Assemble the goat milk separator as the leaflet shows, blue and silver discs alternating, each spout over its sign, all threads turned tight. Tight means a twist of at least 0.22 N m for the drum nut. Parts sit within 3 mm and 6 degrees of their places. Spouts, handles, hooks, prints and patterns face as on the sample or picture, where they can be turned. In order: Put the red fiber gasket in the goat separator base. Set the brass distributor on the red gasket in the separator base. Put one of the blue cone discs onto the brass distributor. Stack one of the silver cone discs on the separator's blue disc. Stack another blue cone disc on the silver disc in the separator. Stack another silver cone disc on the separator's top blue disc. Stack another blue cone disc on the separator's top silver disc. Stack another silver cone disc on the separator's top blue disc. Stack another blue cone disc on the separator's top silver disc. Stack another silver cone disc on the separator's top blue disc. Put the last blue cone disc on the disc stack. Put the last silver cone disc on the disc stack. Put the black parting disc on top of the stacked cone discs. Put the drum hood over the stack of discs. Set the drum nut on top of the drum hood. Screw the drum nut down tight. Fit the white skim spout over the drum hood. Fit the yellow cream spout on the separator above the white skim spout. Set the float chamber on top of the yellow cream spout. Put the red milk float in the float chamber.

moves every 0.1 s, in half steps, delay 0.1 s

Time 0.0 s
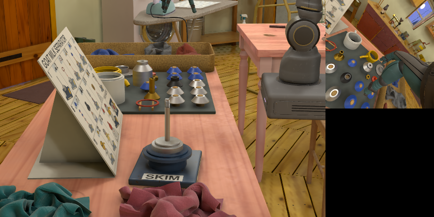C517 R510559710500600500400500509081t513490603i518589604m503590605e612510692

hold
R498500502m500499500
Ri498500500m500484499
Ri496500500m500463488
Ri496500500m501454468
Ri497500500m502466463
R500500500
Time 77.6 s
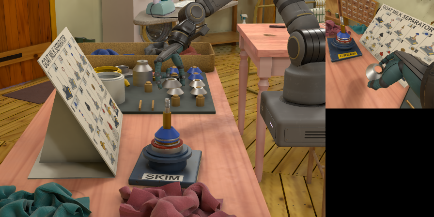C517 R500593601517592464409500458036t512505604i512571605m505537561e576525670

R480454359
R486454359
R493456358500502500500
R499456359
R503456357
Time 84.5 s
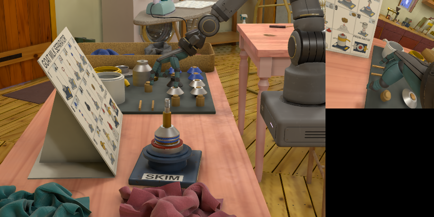C517 R497605646484591463408500539044t512500604i512578605m505537562e591514657

R539508650500534498500
R543508648500534500500
R545506646500534500500
R549506647500534500500
R551506645500534500500
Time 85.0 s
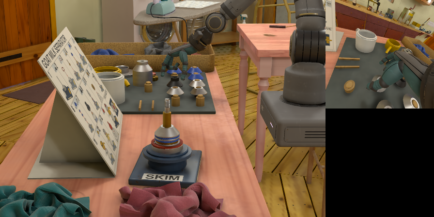C517 R506606678475591467421500561044t512500604i512578605m505537562e601517665

R555508645500534498500
R558508644502534498500e531518530
R562508642502534498500e531520530
R562510638500534500500e527522529
R563512634500532500500e521522529
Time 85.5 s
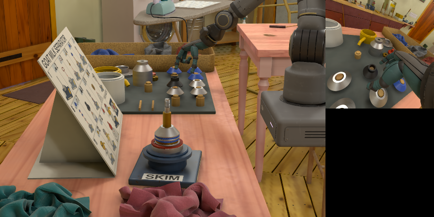C517 R515607704470591473435500576044t512500604i512578605m505537562e606520670

R553518613500528500500e513520526
R540520585502520500500e505518523
R524518551
R511510525502506500500
hold
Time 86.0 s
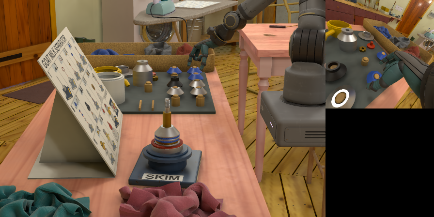C517 R525611725465591479448500586044t512500604i512578605m505537562e609524676

R500500502500502498500
hold
hold
hold
hold
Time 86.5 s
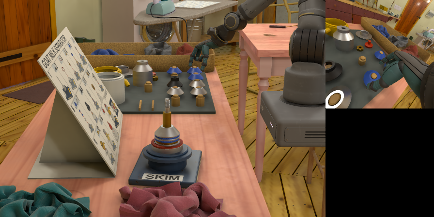C517 R526611726465592480450500586044t512500604i512578605m505537562e608524676

hold
hold
R498500498
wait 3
R498514500
R498526500500500502500
R498540500
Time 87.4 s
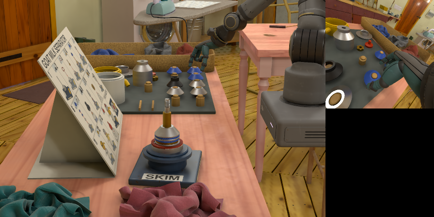C517 R526613726465591480450500586044t512500604i512578605m505537562e607524676

R498546500
R500546500
R500542500
R500528500
hold
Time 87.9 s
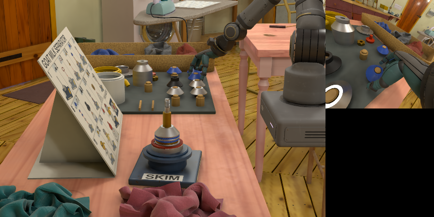C517 R525621726464591479450500586044t512500604i512578605m505537562e604527680

hold
Rt500503500i500498500
Rt500505500i500496500
hold
Rt500504500i500496500
Rt500501500i500499500
Rm500500499
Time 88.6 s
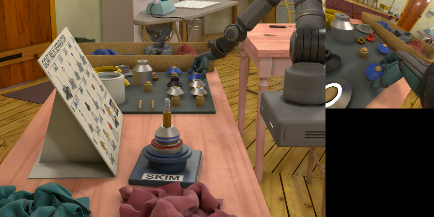C517 R526622726464591479450500586037t512505604i512573605m505537562e604527680

Rt500501500i500499500
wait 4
R498498500
R498484500
R496466496
R487444472500494500500
R474432445500488500500t501501500
R458436412500480500500
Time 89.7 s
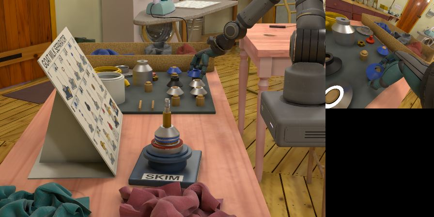C517 R525616724465591479449500586037t512506604i512573605m505537561e606524676

R445448389500474498500
R439462372500470498500t500501500
R437470366500468500500
R440474362498466500500
R442474360498466500500
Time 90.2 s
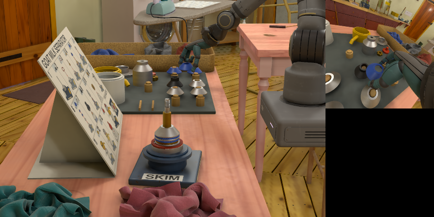C517 R515607704469592474436500577036t513506604i512573605m505537561e605519669

R444474358498466500500t499501500
R448474357500466500500
R451476355500466500500
R455474356500466500500t500501500
R457474354498466500500
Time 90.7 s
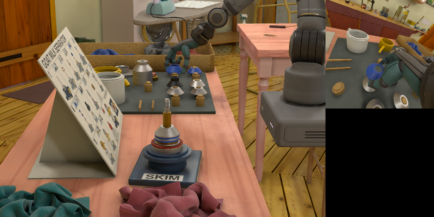C517 R504602673477592467419500558036t512506604i512573605m505537561e600515662

R461474354498466500500
R465474353498466500500
R469474353500466500500
R473474352500466500500e472496483
R475472350500466500500
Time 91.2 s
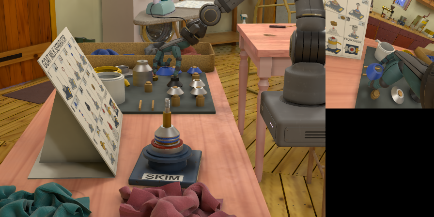C517 R498597647484592463409500540036t512506604i512573605m505537561e596514657

R479472351498466500500
R481472351498466500500
R486474349498466500500
R490474350500466500500
R494474348500466500500
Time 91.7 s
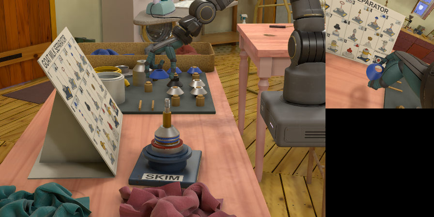C517 R494592618493592460402501518036t512506604i512573605m505537561e590513653

R498472349500466500500
R500472349498466500500
R504472349498466500500
R506474350500468500500
R510474348500468502500e437520468
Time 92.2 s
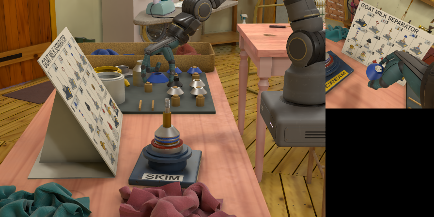C517 R493586585504591460400501493036t512506604i512573605m505537561e578515647

R514474347500468502500e434524466
R518474349500466500500e432530462
R520476349500468500500e433534452
R519480355500468500500
R519490375498474500500
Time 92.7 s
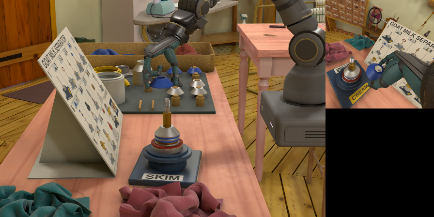C517 R496582559511592462404501474036t512506604i512573605m505537561e568519641

R513500405498480500500
R509504443
R505504472
R503500490500496502500
hold
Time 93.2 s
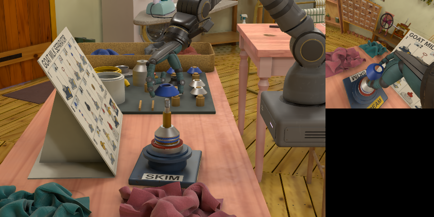C517 R499581540516592463408501461036t512506604i512573605m505537561e560525633

hold
R500500502
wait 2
R500498504
hold
R500498504
hold
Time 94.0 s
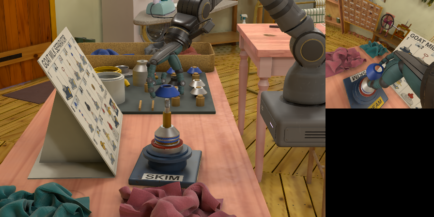C517 R499581540516592464408500460036t512506604i512573605m505537561e560525633

hold
R500518502498502500500
R502538502498502502500
R502562502
R502572502
R500564502
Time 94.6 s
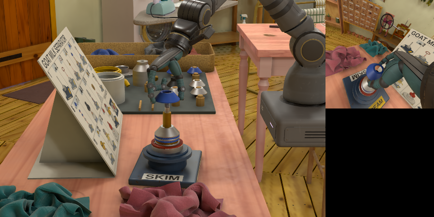C517 R499586540515592463408500461036t512506604i512573605m505537561e559525632

R500548502
R498532502
R500526502
R500532502
R500542502
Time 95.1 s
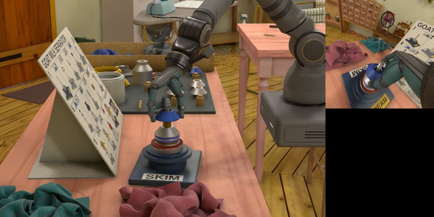C517 R499596540515592463408499461036t512506604i512573605m505537561e558527630

R500542502
R500536502
R500522502t500501500
Rt500499500i500501500
R500504502t500498500i500502500
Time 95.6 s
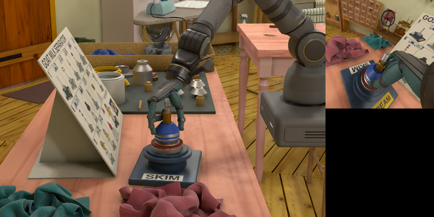C517 R499603540515592463408499461036t512506604i512573605m505537561e557528628

Rt500497500i500503500
Rt500496500i500503500
Rm500500501
hold
Rt501499500
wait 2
R496486520500502500500
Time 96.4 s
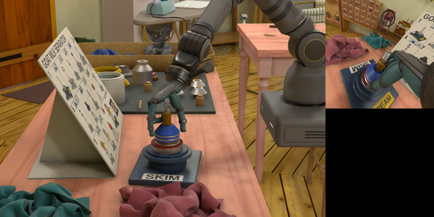C517 R499604540515592463408499461043t513501604i512577605m505537562e557528628

R491474543500506500500
R480472580500514500500
R473480612500518500500
R468492637500522500500
R469502647500524500500
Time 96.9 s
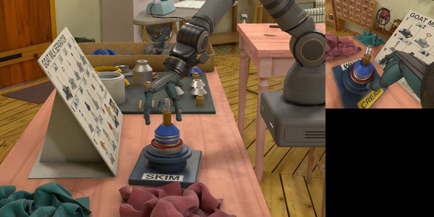C517 R496600552512592462405499468043t513501604i512577605m505537562e560525633

R470506652500526500500e534480568
R474510654500526500500
R480510655500526498500
R484510655500526498500
R490510654500526498500
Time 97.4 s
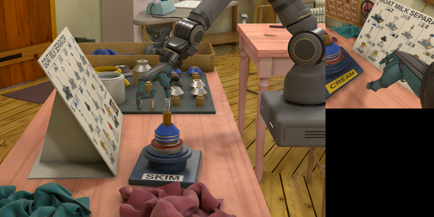C517 R490602585505591460401499486043t513501604i512577605m505537562e568520649

R496512655500526500500
R500512655500526500500
R506512656500526500500
R510510654500526498500
R516510655500526500500
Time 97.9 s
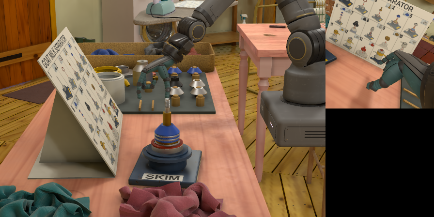C517 R490604615498591459400500504043t513501604i512577605m505537562e578520661

R522510654500526500500
R526510654500526500500
R530510653500526498500
R535510651500526498500
R541510650500526498500e573524551
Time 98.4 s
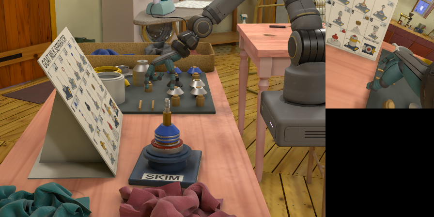C517 R494606642492591460402500520043t513501604i512577605m505537562e587521670

R545512648500526500500e575528547
R547512645500526500500e573530543
R548514639500524500500e568530538
R542520618502520500500e553528530
R534524591502516498500
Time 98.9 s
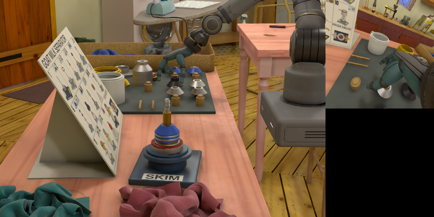C517 R503608671485591461407500536043t513501604i512577605m505537562e601527680

R520520555
hold
R503504510500502500500
hold
hold
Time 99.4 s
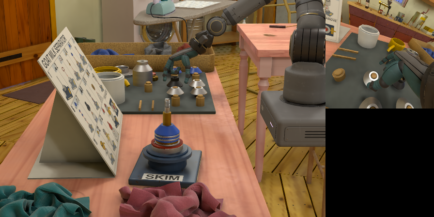C517 R506611680483591463409500541043t513501604i512577605m505537562e606530683

hold
hold
hold
R498500498
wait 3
R498512500
R498526500
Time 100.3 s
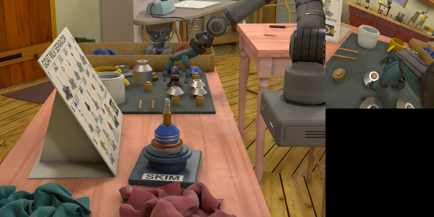C517 R506611680483591463409500541043t513501604i512577605m505537562e606530683

R498540500
R498546500
R500546500
R500540500
R500528500
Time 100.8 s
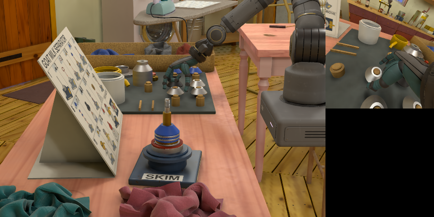C517 R506620680483591463409500541043t513501604i512577605m505537562e601531684

hold
hold
Rt500503500i501498500
Rt500505500i501496500
Ri500496500
Rt500501500i500499500
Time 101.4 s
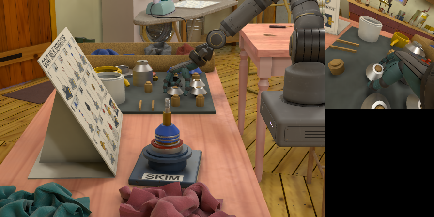C517 R506622680483591463409500541037t513505604i513573605m505537562e600531684

Rt500501500i500499500
Rt500501500i500498500
Ri500499500
Ri500499500m500500499
Rt500501500i500499500
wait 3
Ri500498500
R498490500
R498474500t500501500
R492452485500498498500
R485434458500494500500t500502500i500499500
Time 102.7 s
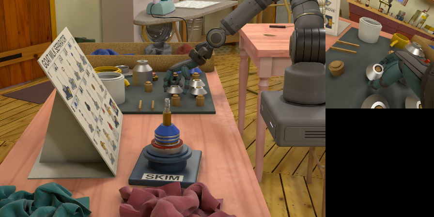C517 R506619679483591463409500541036t513506604i513572605m505537561e602530684

R471428424500490500500
R462434395500486500500
R454444374500482500500
R452454361500480500500t500501500
R453458355500480500500
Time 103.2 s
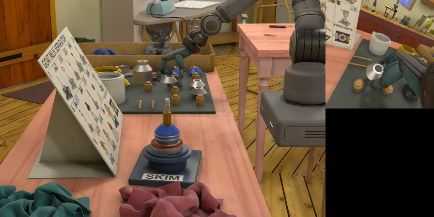C517 R499606660487592462406500533035t513506604i513572605m505537561e597523675

R457460354500480500500
R461460352500480500500
R467460353498480500500
R471460352498480502500e457486451
R475460350498480502500
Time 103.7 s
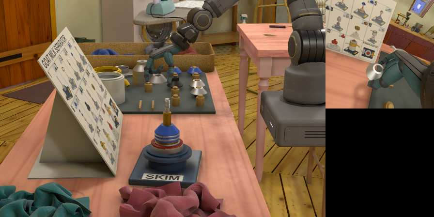C517 R492598631492592460402500520035t513506604i513572605m505537561e587517663

R482460349500478502500
R486460349500478500500
R492460350500480500500
R496460350498480500500
R502460349498480502500
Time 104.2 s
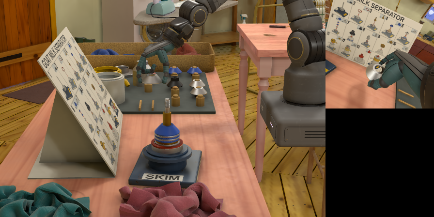C517 R489592604497592460400500507035t513506604i513572605m505537561e581516655

R508460350498480502500
R514460351500480502500e465506456
R520460351500480500500e463510457
R524460352500480500500
R528460352498480500500
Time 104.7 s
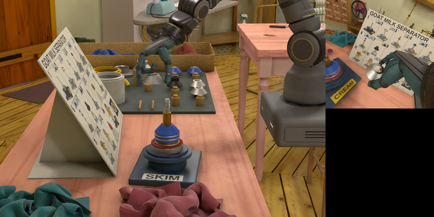C517 R491584575502591460400500493035t513506604i513572605m505537561e575516645

R531466353498480500500
R533472353498480500500
R532488369500482502500
R526508398500486502500
R518520434500490502500
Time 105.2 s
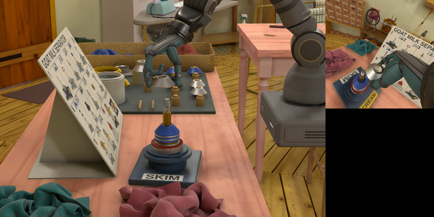C517 R498579545508591460402500480035t513506604i513572605m505537561e566521633

hold
R504508486
hold
hold
hold
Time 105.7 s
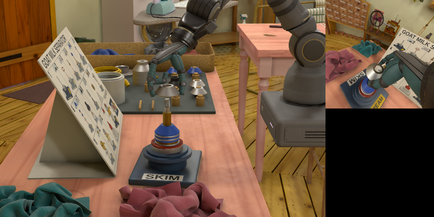C517 R499581540508591460403499477035t513506604i513572605m505537561e564522630

hold
hold
R500498504
hold
R500498504
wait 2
R500518502
R500538502
R500560502
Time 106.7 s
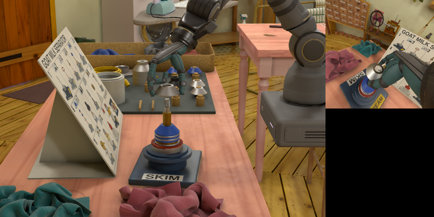C517 R499581540508591460403499477035t513506604i513572605m505537561e564522630

R500572502500500500500
R500564502e485512488
R500550502
R500534504
R500524502
